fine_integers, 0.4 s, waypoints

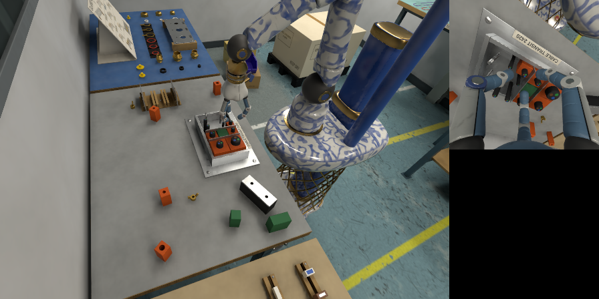R 369 -44 114, 1 1 -100, -1 100 1, 44, tips 0 -29 146, 26 16 146, -26 15 146. Base. Camera 653 561 705, -26 -59 -77, -94 33 7
36948,-4403,11424,-191,31343,169,4373,0,-2871,14637,2639,1592,14644,-2589,1530,14642,0,0,0

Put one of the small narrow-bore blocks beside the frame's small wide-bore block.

36947,-4398,12104,-192,31356,173,4397,0,-2951,14634,2654,1530,14638,-2564,1468,14638,13,13,5
